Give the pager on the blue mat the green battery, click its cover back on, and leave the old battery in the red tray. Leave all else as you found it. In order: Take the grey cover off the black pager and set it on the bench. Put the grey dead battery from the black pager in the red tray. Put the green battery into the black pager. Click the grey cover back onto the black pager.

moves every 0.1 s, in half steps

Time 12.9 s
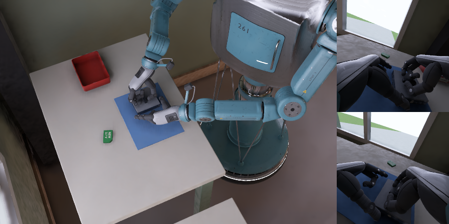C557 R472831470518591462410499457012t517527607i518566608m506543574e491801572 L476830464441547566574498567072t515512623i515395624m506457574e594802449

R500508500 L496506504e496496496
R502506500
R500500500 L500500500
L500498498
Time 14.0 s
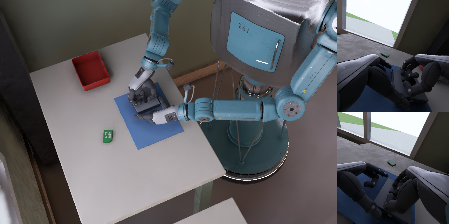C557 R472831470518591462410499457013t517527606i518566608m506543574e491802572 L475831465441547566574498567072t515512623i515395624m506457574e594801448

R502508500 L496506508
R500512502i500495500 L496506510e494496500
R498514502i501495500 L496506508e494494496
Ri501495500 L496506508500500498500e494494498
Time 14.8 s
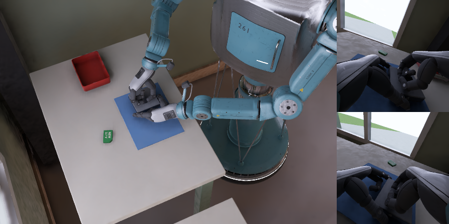C557 R472831470518590461410499456002t518532606i519556608m506543574e491801572 L474833468442547566574497567072t515512623i515394624m506457574e591800448

Rt500505498i501496497m500501500
Rt501515492i503487491m500501498
Rt503524486i505480485m500500497 Lt500497501i500506502
Rt503526483i506477482m500500497 Lt500495501
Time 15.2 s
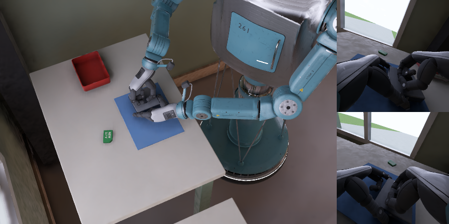C557 R472831470518590461410499456001t519534606i519556608m506544571e491801572 L474833468442547566574497567070t515511623i515395624m506457574e591800448

Rt503526483i506476482m500500497
Ri506476481m500500497 Lt500495500
R498514500m500500497 Lt500492502i501511503m500500499
Lt500493502m500500498
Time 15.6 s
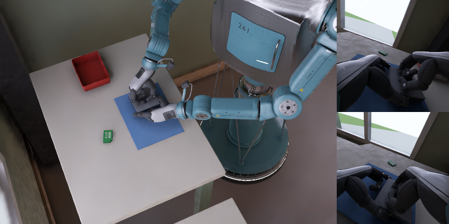C557 R472831470518590461410499456001t519534606i519557608m506544568e491801572 L474833468442547566574497567065t515507624i515397624m506456574e591800448

Rm500500497
Lt500493502m500500498
Rm500500497 Lt500492502i500512503m500500498
Lt500490502i500513503
hold
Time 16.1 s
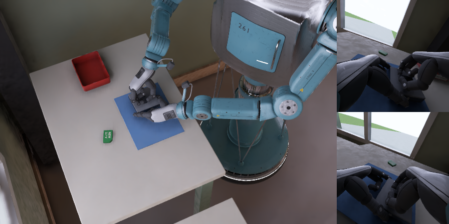C557 R472831470518590461410499456001t519534606i519557608m506544564e491801572 L474833468442547566574497567065t515507625i515397625m506456571e591800448

Rm500501499 Lt501488502i501515503m500500499
Lt500494501i500507502
L498500504t500501500i500499500m500500501
L500500500t500502500i500498500m500500501e500496492
L502500496t500502500i500499500e502494486
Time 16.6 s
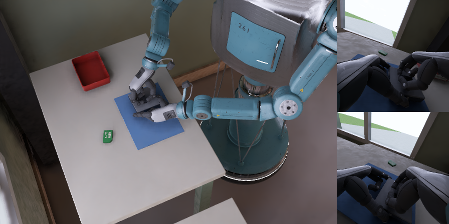C557 R472831470518590461410499456001t519534606i519557608m506545563e491801572 L474832468442547566574497567068t515508624i514394624m506456571e591799448

L504500492t500502499e504494484
L506500490t500502499i500499499
Li500498499
L498500498
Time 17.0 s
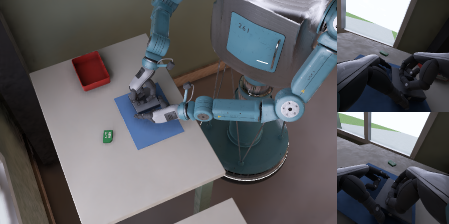C557 R472831470518590461410499456001t519534606i519557608m506545563e491801572 L475832467442547566574497567071t515511623i514393623m506456571e592799445

L496502504
L494504506i501500500
L494504506
L494502506e494494498
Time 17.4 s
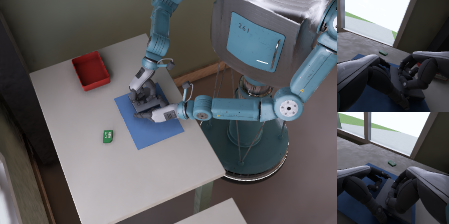C557 R472831470518590461410499456001t519534606i519557608m506545563e491801572 L474833468442547566574497567071t515511623i515393623m506456571e592799446

hold
hold
Lt501500500
L498502500t501498501i500511503m500500503
Li500514503
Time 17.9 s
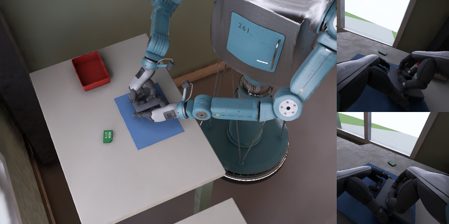C557 R472831470518590461410499456001t519534606i519557608m506545563e491801572 L474833468442547566574497567069t515510623i515396624m506457573e591798446

Lt500489503i500515504m500500502
Lt500468504i501533503m500500498
Lt502448500i503552497m500500497
Lt503443497i504559494m500500497
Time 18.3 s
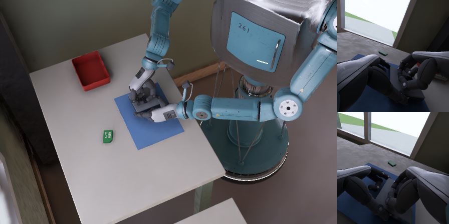C557 R472831470518590461410499456001t519534606i519557608m506545563e491801572 L474832468442547566574498567061t515504625i515399624m506456572e591798446

Li504559493m500500497
Lm500500497
Lm500500497
hold
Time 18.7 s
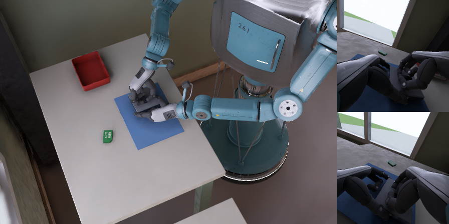C557 R472831470518590461410499456001t519534606i519557608m506545563e491801572 L474832468442547567575497566060t514503626i514399624m506456568e591798445

Lm500500497
hold
L498508502m500500497
R498512500 L500516502
R498508500 L502524502m500499498
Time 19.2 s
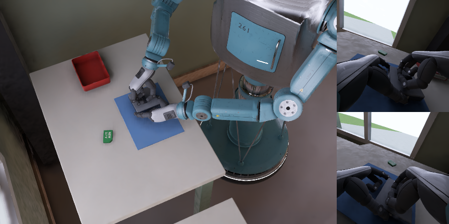C557 R472831470518590461410499456001t519534606i519557608m506545563e491801572 L474833468442546567575498566060t516503626i515399624m506456564e591797445

R498504500 L502532502e498504506
R498500500 L502534504e498504506
R498494500500500500500 L502534504t501446495m500499499e498506510
R498490500500500502500 Le500508514
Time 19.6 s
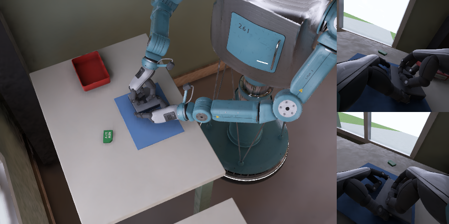C557 R472831471518591462410499456001t518534607i518557609m506545563e491801572 L474834468442546567575499566061t520503626i517400624m506455563e590796443

R498486500 L502532506
R498484498498500502500 L504532504
R498482498t503525480i506475478 L504532504
hold
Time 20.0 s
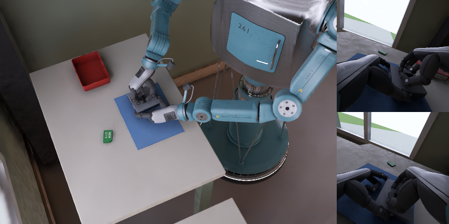C557 R472830471517591461410498456001t518535607i518557609m506545563e491801572 L474834468441546567575500566060t523502626i517400624m506455563e591797444

R498482500 L504532504
R500494500500500500500 L504532504
R498498500t503523482i506476479
Rt502520486i505479483m500501498
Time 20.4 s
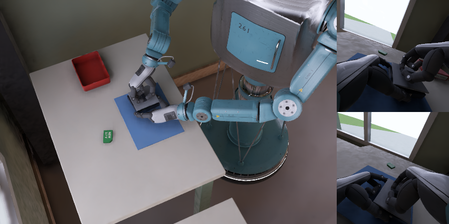C557 R472828471516591461410497456001t519535607i518557609m506545563e490801572 L474834468441545566575500567060t523502626i518400624m506455563e590797445

R496498500t502516489i504482486 L504534504
R496498500t500512492i503486490m500501498
R496498500t500511493i503487491
R498498500m500500501
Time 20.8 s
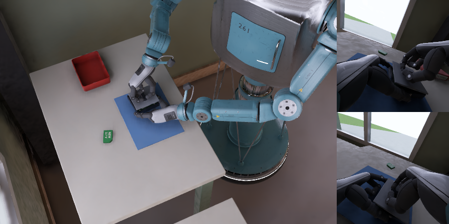C557 R472827471516591461410498456002t519534607i518557609m506546561e490801572 L474834468440545566575500567060t523502626i518400624m506455563e590797445

hold
hold
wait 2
R496502498
R494502498
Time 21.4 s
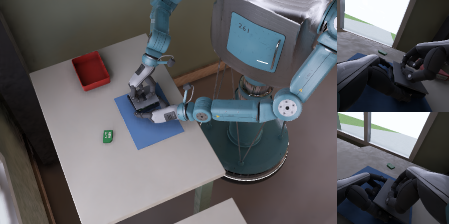C557 R472827471516591461410498456002t519534606i518556609m506546562e490801572 L474834468440545566575500567060t523502626i518400624m506455563e590797445

hold
hold
R496502500
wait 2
R490488496 L504530504
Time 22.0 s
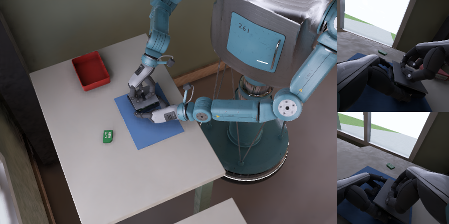C557 R471827471516591461410498456002t519534606i518556609m506546562e490801572 L474834468441545566575500567060t523502626i518400624m506455563e590797445

R480474492500500502500 L504526504
R460466484 L502520502e498496498
R440468476 L502516502e496494496
R422482468502498500500 L502516502
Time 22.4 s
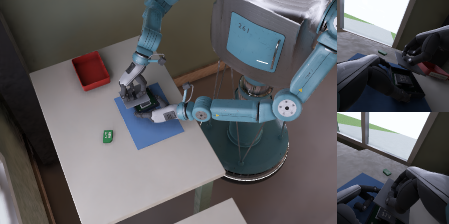C557 R462820467516591461410497456002t519534606i518556609m506546562e484799568 L474834469441546566575499567060t521502626i517400624m506455563e590796444

R410498464504496502500
R406508462504498504500
R406508462504498504500t501515492i504485489m500499501
R412510464t501517490i504482487
